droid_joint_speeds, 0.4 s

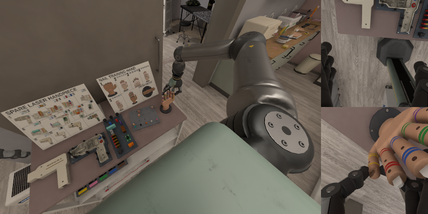R joints 102 61 -123 87 -65 7 73, 530 -456 150, 3 2 -100, 73 68 4, 13, tips 0 -16 144, 23 78 145, 0 14 146, -23 79 145. L joints -17 134 23 123 -64 34 -123, 426 339 390, 0 0 -100, 0 -100 0, 126, tips 0 76 145, 23 -74 147, 0 -74 147, -23 -74 147. Torso joints 818. Base. Head -35 53. Camera 114 -42 746, 49 -34 -80, -57 -82 0

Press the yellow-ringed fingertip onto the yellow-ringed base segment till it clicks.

[-0.03, -0.01, 0.00, -0.02, 0.02, 0.00, -0.01, 1.00, 0.000, 0.000, 0.000, 0.000, 0.000, 0.000, 0.000, 0.000, 0.000, 0.000, 0.000, 0.000, -0.01, 0.01, 0.00, -0.01, 0.00, 0.00, 0.00, 0.00, 0.000, 0.000, 0.000, 0.000, 0.000, 0.000, 0.000, 0.000, 0.000, 0.000, 0.000, 0.000, 0.000, 0.000, 0.000, 0.000, 0.00, 0.00]
